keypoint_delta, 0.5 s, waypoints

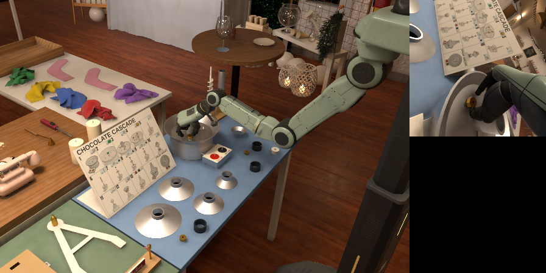R -56 993 1478, -2 94 33, -100 0 -7, 21, tips 15 27 149, 20 81 150, 8 53 89, -13 48 80. Base. Camera 1113, 2 56 83, 100 -3 0

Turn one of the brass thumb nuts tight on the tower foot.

R519499471491500499505500500t507507499i499500500m500500499r500500500 B500500501
